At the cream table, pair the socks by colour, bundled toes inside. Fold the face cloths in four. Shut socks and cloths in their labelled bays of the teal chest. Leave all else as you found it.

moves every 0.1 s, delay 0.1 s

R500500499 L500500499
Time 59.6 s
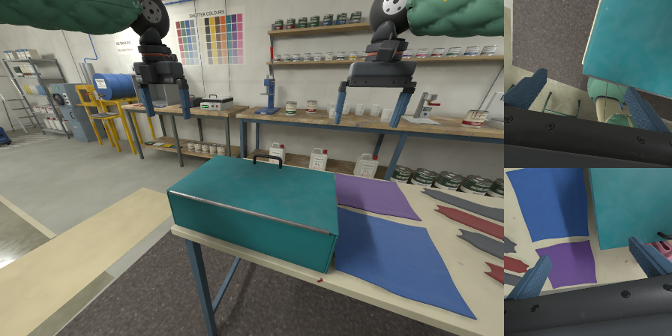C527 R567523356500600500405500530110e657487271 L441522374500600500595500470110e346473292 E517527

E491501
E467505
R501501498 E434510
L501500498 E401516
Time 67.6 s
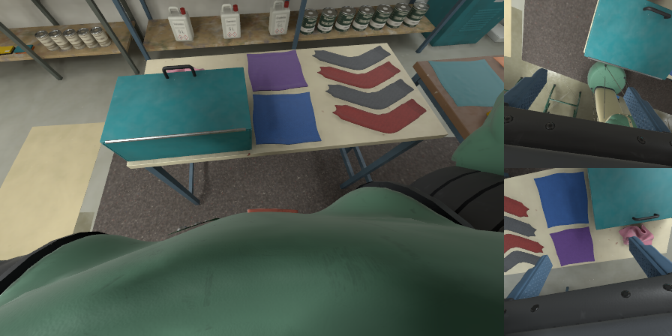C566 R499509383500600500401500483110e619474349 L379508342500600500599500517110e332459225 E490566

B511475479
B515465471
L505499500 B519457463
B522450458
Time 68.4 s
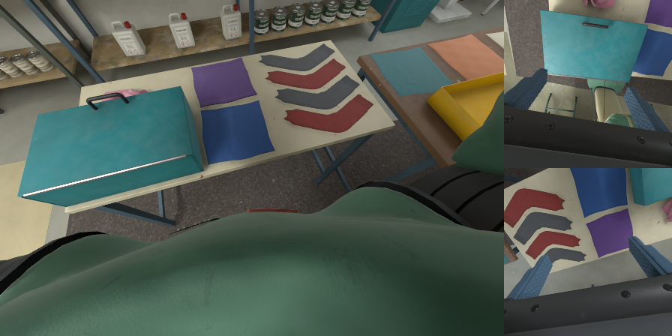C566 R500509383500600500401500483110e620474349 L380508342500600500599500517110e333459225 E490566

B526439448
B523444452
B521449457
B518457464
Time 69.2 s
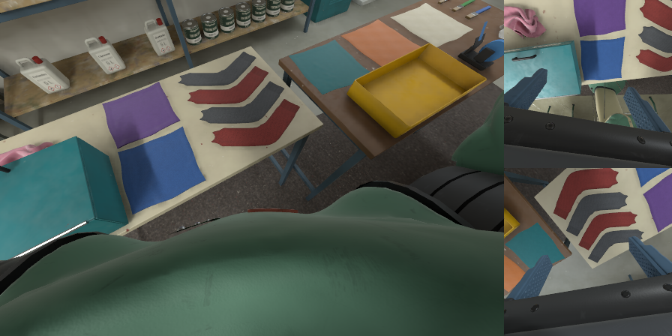C566 R499509383500600500401500483110e618473348 L379508341500600500599500517110e331459224 E490566

hold
hold
hold
hold
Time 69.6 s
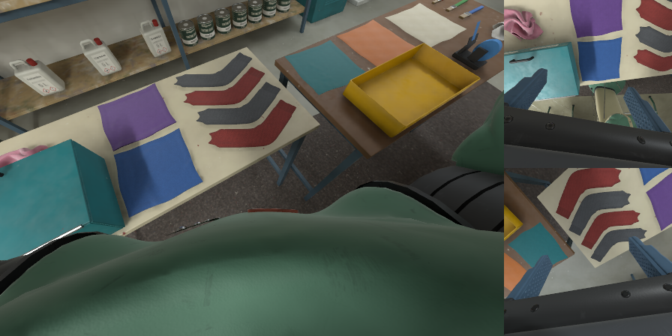C566 R499509383500600500401500483110e619473349 L379508341500600500599500517110e333459225 E490566

hold
hold
hold
E502492
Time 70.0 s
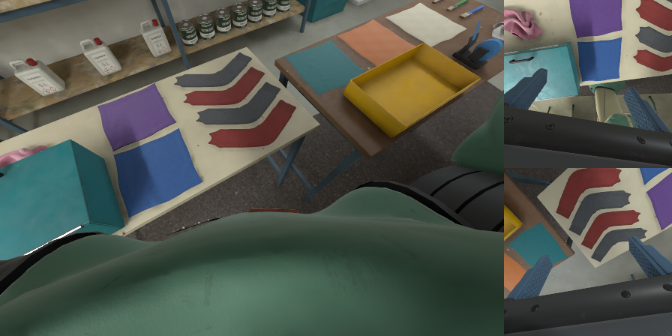C566 R499509383500600500401500483110e619474349 L379508342500600500599500517110e332459225 E490566

E508470
E515445
E520430
E518438
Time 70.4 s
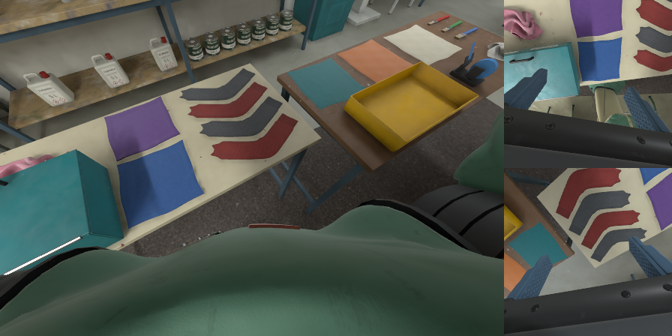C560 R503510381500600500401500486110e622475343 L382509343500600500599500515110e332460227 E491560

hold
hold
hold
hold
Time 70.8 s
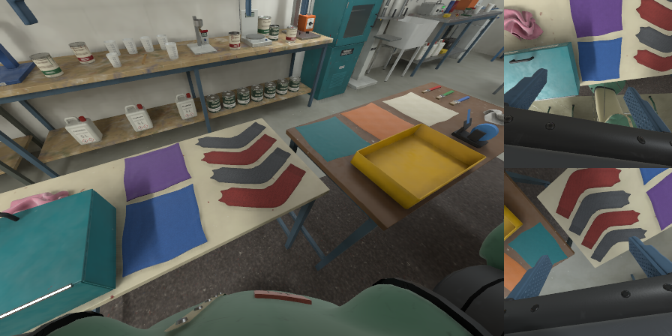C548 R512514376500600500400500492110e628479332 L389513346500600500600500508110e332464233 E495548

hold
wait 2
R503507499500501500500
R505514499500503500495
R508523499500505500500
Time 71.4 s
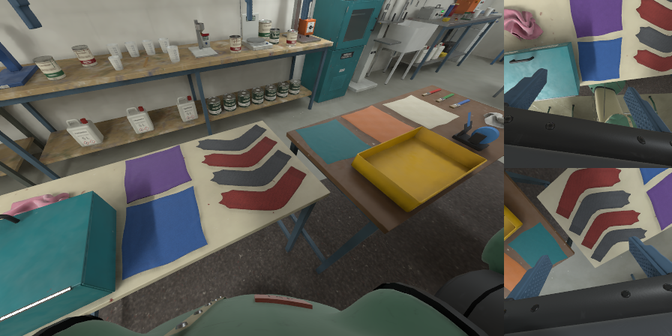C548 R513515376500600500400500492110e629479332 L389513346500600500600500508110e332464234 E495548

R510530499500506500495e510511500
R512537499500507500500e512513500
R514542498500508500495e514516500
R515544499500508500500e515518500
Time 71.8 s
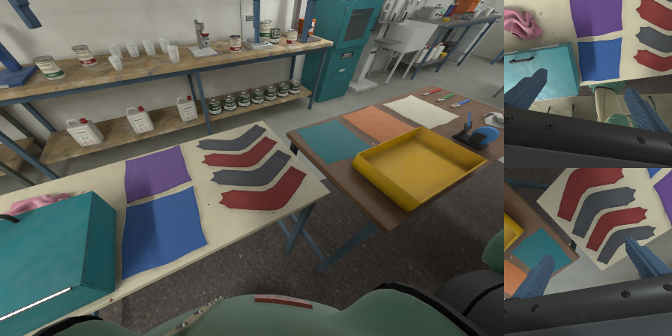C548 R516527376500600500400500501100e633484331 L389513346500600500600500508110e332464234 E495548

R514544499500508501495e514518500
R514543499501509500500
R514544499500509500495
R514543499500508500500e512519501
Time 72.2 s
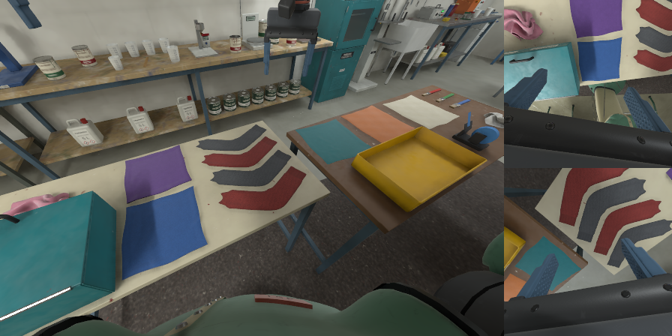C548 R522546376500600500401500513090e639491331 L389513346500600500600500508110e332464234 E495548

R514544499500508500496e511517500
R514543499500509500500e511517500
R514543498500509500495e510519501
R514544499500509500500e510519501
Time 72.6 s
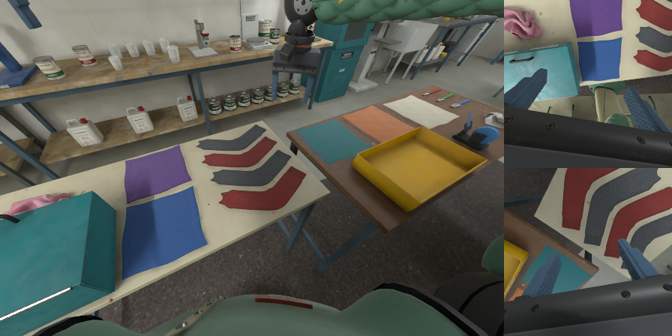C548 R527564376500600499403500526081e644499331 L389513346500600500600500508110e332464234 E495548

R514543499501508500495e509518500
R514544499501508500500e508519501
R513542499500508500495e509519501
R513543499500509500500e507519502
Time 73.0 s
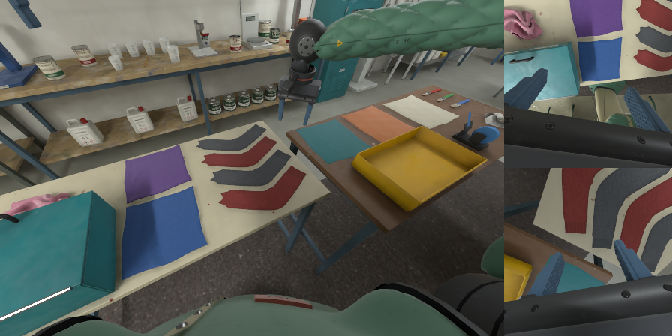C548 R533582376500600500407500537071e648506331 L389513346500600500600500508110e332464234 E495548

R513543499500509500496e508519501
R514544499500509500500e507519501
R514543499501508500495e507518500
R514544499501508500500e506520501
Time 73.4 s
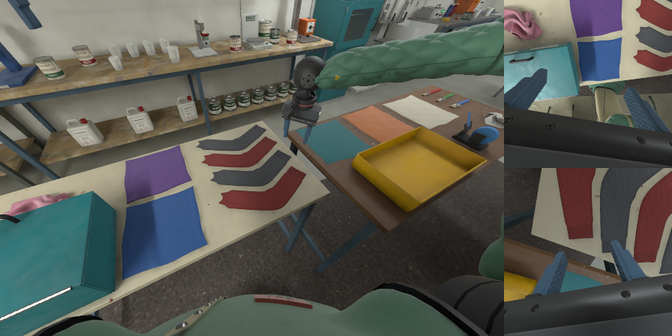C548 R539601376500600499413500549062e652515331 L389513346500600500600500508110e332464234 E495548

R513543499500508500496e506519501
R512539499500508500500e505517501
R511534499500507500500e504517501
R508525499501505500500e502512501
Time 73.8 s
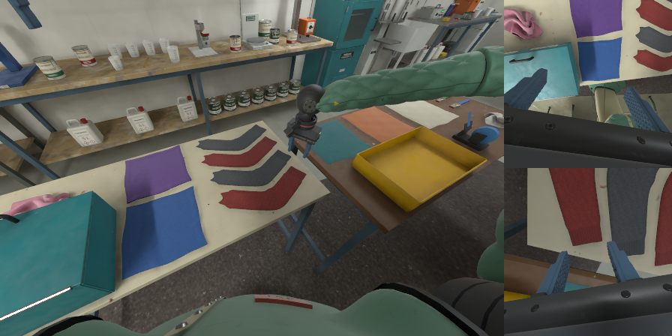C548 R544619376500600500419500559053e654523331 L389513346500600500600500508110e332464234 E495548

R505517499501503500500e501507501
R503510499500502500500
hold
hold
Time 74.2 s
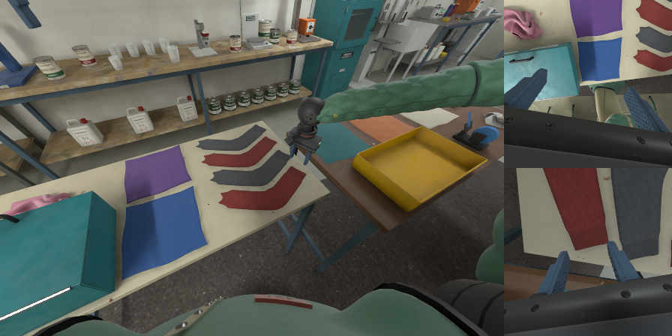C548 R546626376500600500423500564053e655526331 L389513346500600500600500508110e332464234 E495548

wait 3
R501500498
hold
hold
R501501499
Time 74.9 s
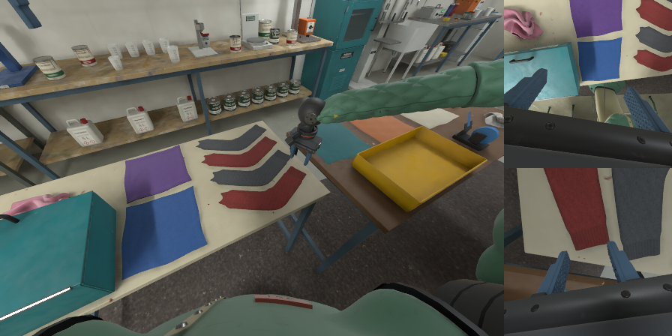C548 R547627376500600500423500564053e655526331 L389513346500600500600500508110e332464234 E495548

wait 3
L499501498
L497501497
L496501496
L495501496500499499500
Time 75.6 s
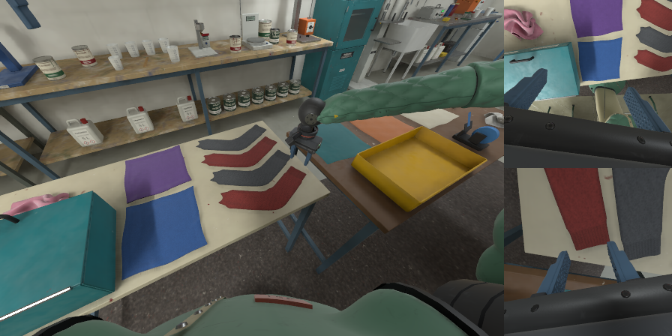C548 R547627376500600500423500564053e655526331 L388513346500600500600500508110e331465233 E495548

L493502495501498499500e498502495
L491502494e497503493
L491502493501499499500e496505493
L490503492e495507493
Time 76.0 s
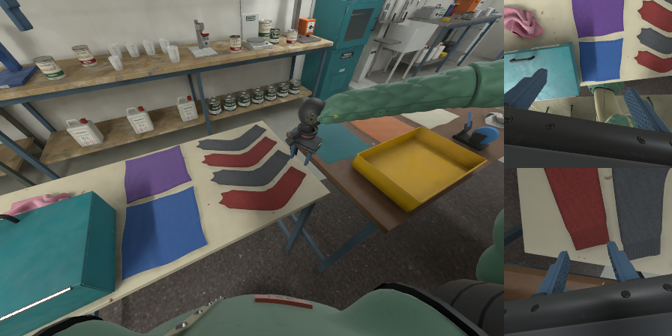C548 R547627376500600500423500564053e655527331 L386514344501600501599499510110e330467230 E495548

L488504492501498499500e495507491
L487504491501498499500e494508490
L486505490501498498500e493510490
L486505490e493511490
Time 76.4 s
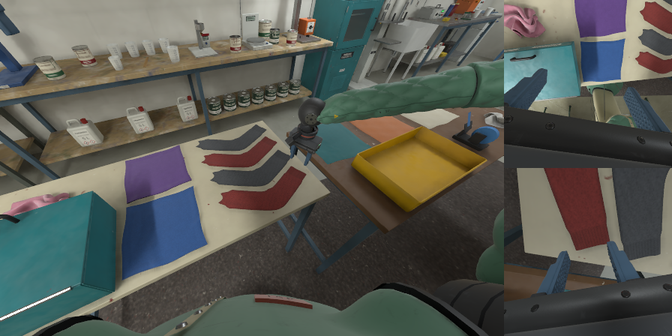C548 R547627376500600500423500564053e655527331 L380515341503600502599497512110e327471226 E495548

L486506490501499498500e493513490
L485508489501498498500e492515489
L485508489501498498500e491515488
L486510488500498497500e491516489
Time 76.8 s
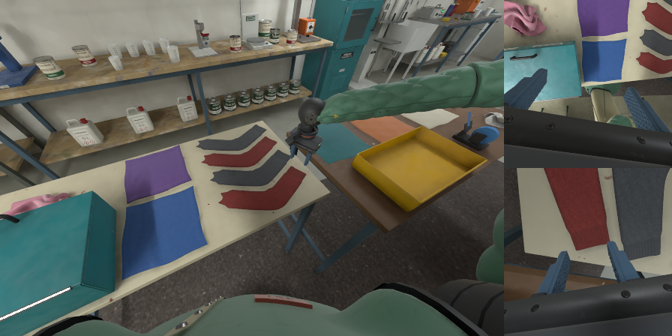C548 R547627376500600500423500564053e655526331 L374518338506600503599493514110e323477220 E495548

L487511489500499497500e491517489
L487512489501499497500e491520489
L487513489501499497500e490521489
L488514489501499497500e490522491
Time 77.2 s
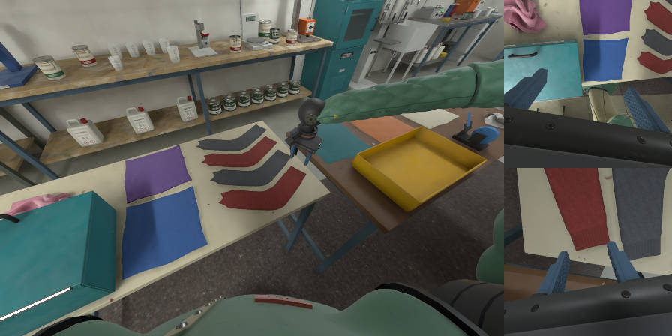C548 R547627376500600500423500564053e655527331 L368522333511599505598489516110e319486214 E495548

L490515491501500497500e491522492
L491516491500500497500
L493517492500500496500
L495518493501501496500
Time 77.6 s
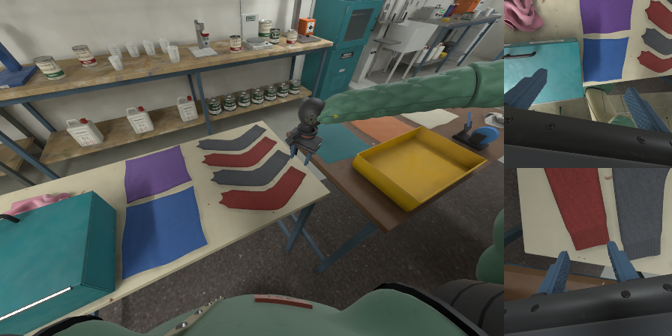C548 R547627376500600500423500564053e655526331 L363528330516599506597483517110e314497209 E495548

L496519494501502496500
L498519495501502496500e491527500
L501520496501502497500e490531503
L503520497500503497500e490532506
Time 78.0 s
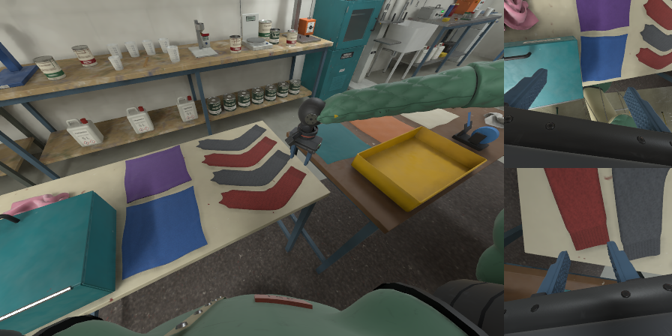C548 R547627376500600500423500564053e655527331 L361536328522597507596477514110e310509207 E495548

L505520499500503496500e491531509
L508520500501504496500e491533510
L510520501501504497500e491534512
L512519503501505497500e492533516
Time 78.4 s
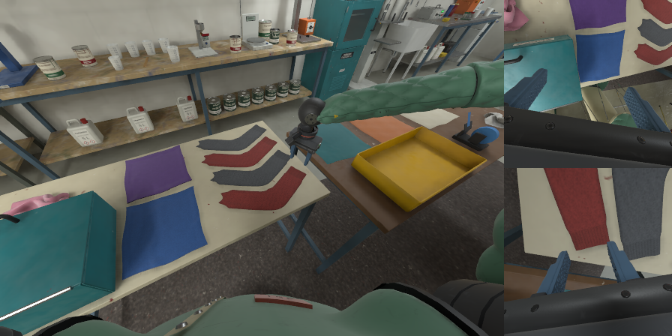C548 R547627376500600500423500564053e655527331 L363545328528596506595472510110e307522209 E495548

L514518504500505497500e493531520
L517518505501506497500e493534521
L518516505501507498500e494531522
L520515506501507498500e495528526
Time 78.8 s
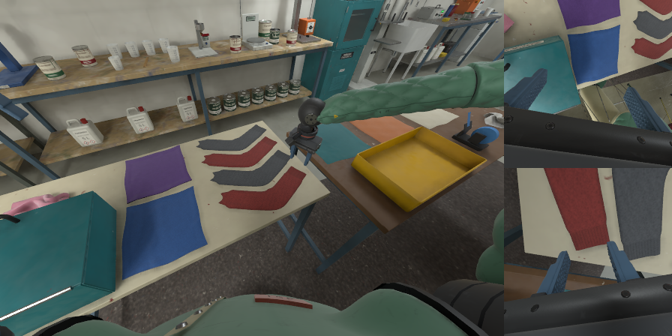C548 R547627376500600500423500564053e655527331 L368553330533594505594467502110e304534215 E495548

L522514507501507498500e496526528
L524512508501507499500e498524529
L525512507501508499500e498522531
Re498500501 L526510508501508500500e499519531
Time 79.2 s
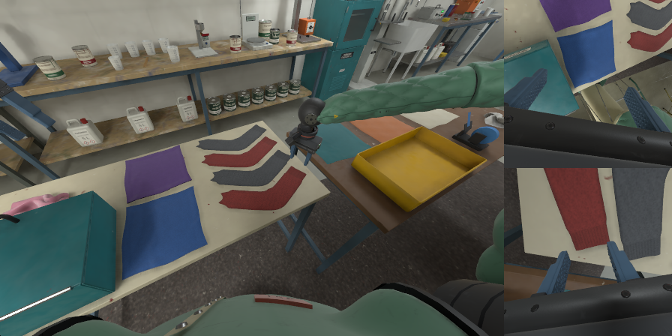C548 R547627376500600500423500564053e655527331 L377558333535593503593465492110e302544225 E495548

L527509507501508500500e500516532
L530507508502509501500e500514536
L530507508502509501500e502512535
L528505507501508501500e502508533
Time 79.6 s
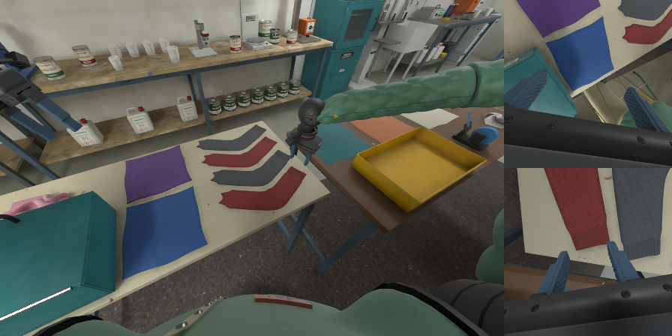C548 R547627376500600500423500564053e655526331 L388562337536593500592465480110e303551237 E495548

L527504505501508502500e504504534
L527504505502509502500e504503532
L527503504502509502500e506501533
L527502504502508503500e506499533
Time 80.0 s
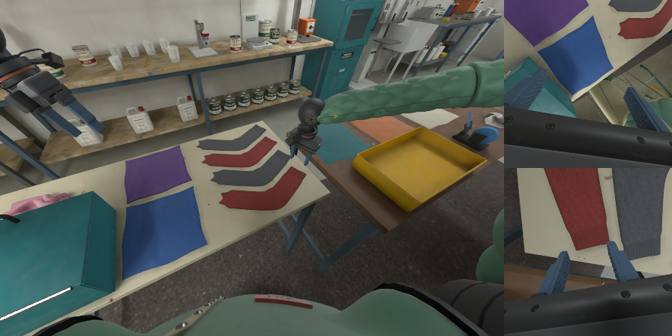C548 R547627376500600500423500564053e655526331 L399564340533594498589468468110e304553250 E495548

L526502503502508503500e507496532
L525501502502508503500e508494531
L524500502502507504500e507492530
L523500501502507504500e508491529
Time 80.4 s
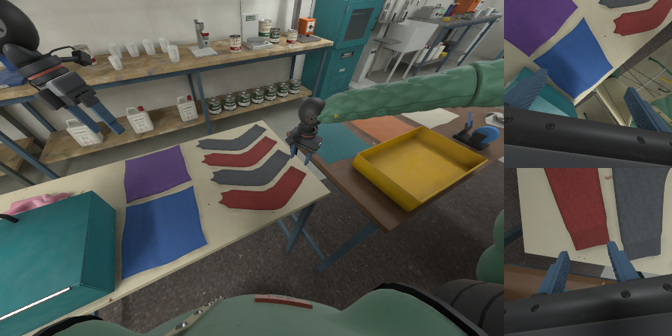C548 R547626376500600500423500564053e655526331 L410564341528596496586473456110e306551263 E495548

Re498500502 L521501500501507504500e508491527
L520500500501507504500e509489526
L519500500502506504500e509488524
L518499500502506505500e508488523
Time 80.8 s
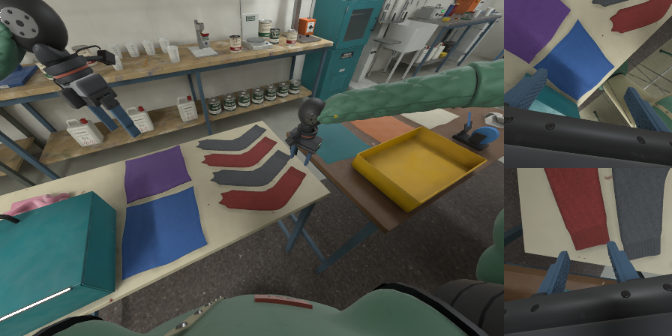C548 R547627376500600500423500564053e655526331 L419565342522597495582479447110e310547273 E495548

L517500499502506505500e508486521
L515500498502506504500e509488519
L514499498502505504500e509487518
L512500498501504504500e508487516
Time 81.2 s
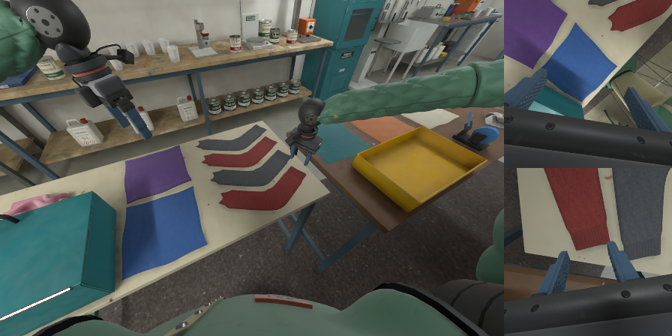C548 R547627376500600500423500564053e655526331 L426565342515599497578486440110e313541282 E495548

L511500499501504504500e508486515
L510499499501504504500e508486514
L509500498501504504500e508487513
L508500498501504504500e507489512
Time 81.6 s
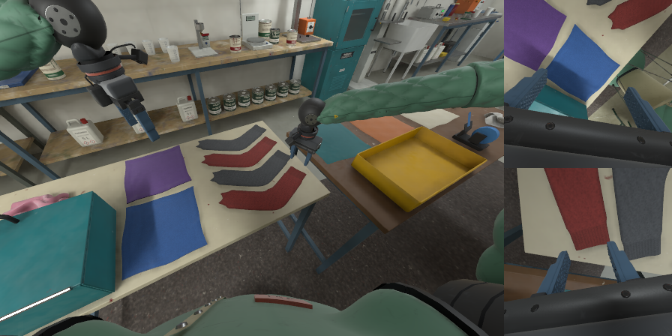C548 R547627376500600500423500564053e655526331 L431564342509600498575492435110e316535288 E495548

L507500498501503503500e506491510
L506500498501502503500e506491509
L505499498501502503500e504491507
L504500498501502502500e504494506
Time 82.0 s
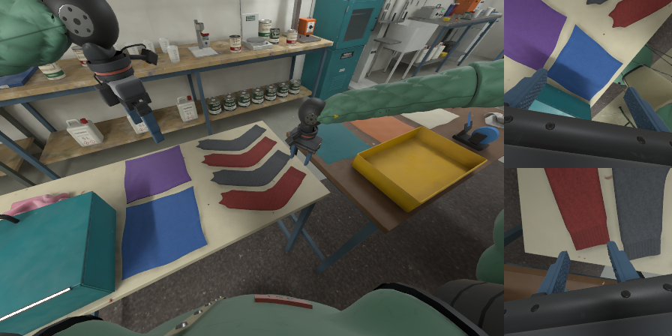C548 R547627376500600500423500564053e655526331 L434564342504600499573496431110e319531292 E495548

L504500499501502502500e504493506
hold
L502501498
L501500498
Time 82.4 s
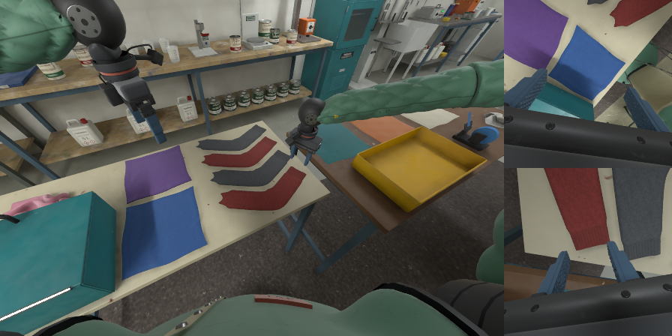C548 R547627376500600500423500564053e655526331 L435564341500600500571499429110e320528293 E495548

hold
hold
L500501499501501501500
hold
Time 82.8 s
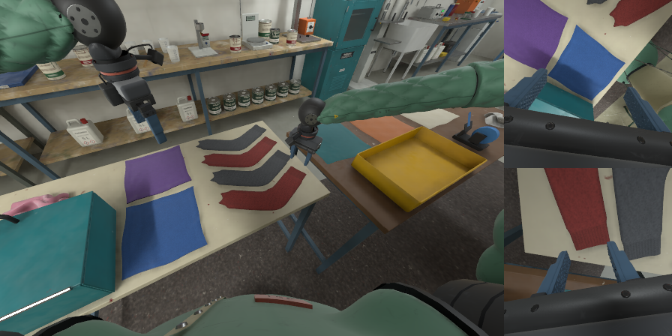C548 R547627376500600500423500564053e655526331 L435564341501600500571499430110e320528294 E495548

L501501499500500500500
hold
hold
L503505499500502500500
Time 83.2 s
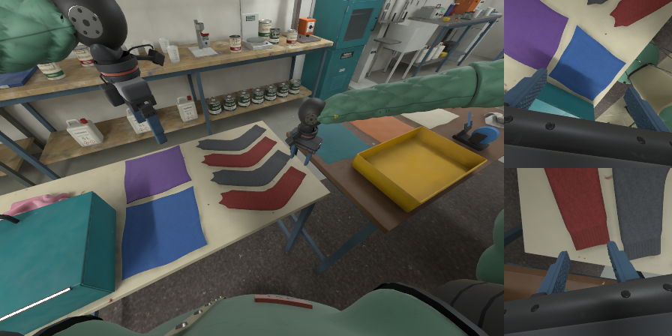C548 R547627376500600500423500564053e655526331 L435564341500600500571500429110e321528294 E495548

L507510499500504500493
L513518500500506500500
L517523501500508500490
L520528501500510500500e512508521
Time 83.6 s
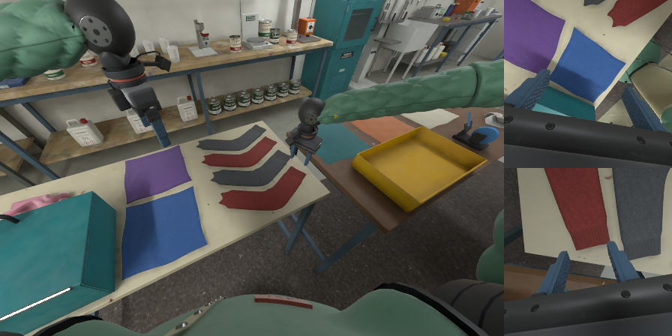C548 R547627376500600500423500564053e655526331 L438568342500600500567500426103e322529297 E495548

L523532501500511500494e514509524
R500500499 L525534501500513500500e515511526
L524533502501513499493
L523534502501512500500
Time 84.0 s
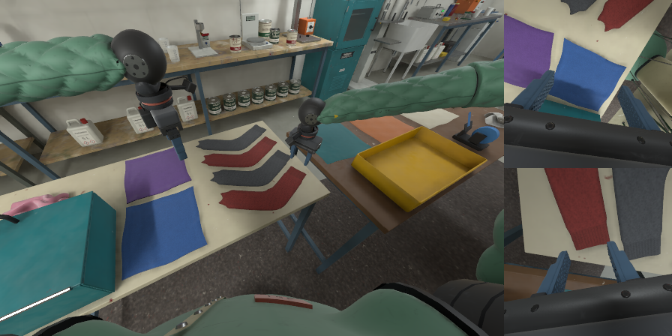C548 R547627376500600500423500564053e655526331 L448581343500600499554500416091e328533307 E495548

L524533501500512500494
L524533501500512500500
L524534502500512499494
L524534502501512499500e519516522
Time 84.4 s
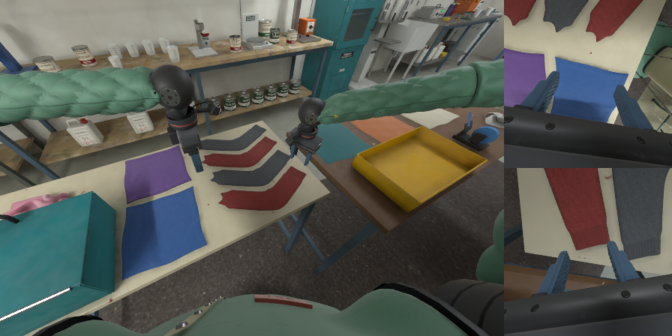C548 R547627376500600500423500564053e655526331 L458595344500600499538500407078e335540317 E495548

L523533501501512500493
L523533501500512500500
L523532502500512500494
L523533502500512499500
